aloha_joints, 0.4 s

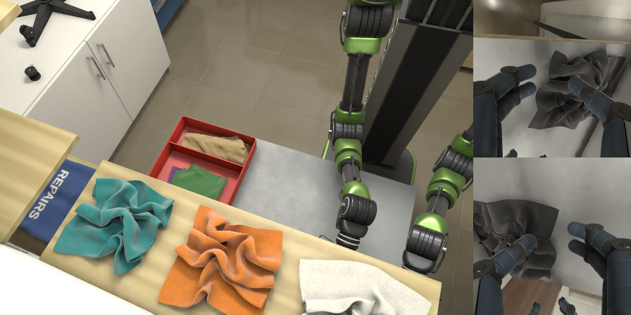R joints -14 24 94 -16 -57 -161, 725 -99 80, 38 2 -93, -93 5 -37, 36, tips 0 -27 146, 12 26 147, -12 26 147. L joints -16 29 85 -15 -53 -162, 756 65 79, 37 -4 -93, 93 1 37, 36, tips 0 27 145, 12 -26 147, -12 -26 147. Torso joints 525. Base. Camera 977 -218 1183, -42 -23 -88, -36 93 -8
[-0.274, 0.508, 1.478, -0.269, -0.930, -2.819, 0.29, 0.000, 0.027, 0.145, 0.012, -0.026, 0.147, -0.012, -0.026, 0.147, -0.242, 0.414, 1.632, -0.280, -0.994, -2.817, 0.28, 0.000, -0.027, 0.146, 0.012, 0.026, 0.147, -0.012, 0.026, 0.147, 0.525, 0.000, 0.000, 0.000]

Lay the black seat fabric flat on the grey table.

[-0.267, 0.572, 1.353, -0.250, -0.912, -2.827, 0.20, 0.000, 0.022, 0.145, 0.012, -0.021, 0.147, -0.012, -0.021, 0.147, -0.231, 0.475, 1.515, -0.262, -0.981, -2.818, 0.22, 0.000, -0.020, 0.144, 0.012, 0.021, 0.146, -0.012, 0.021, 0.146, 0.525, 0.000, 0.000, 0.000]
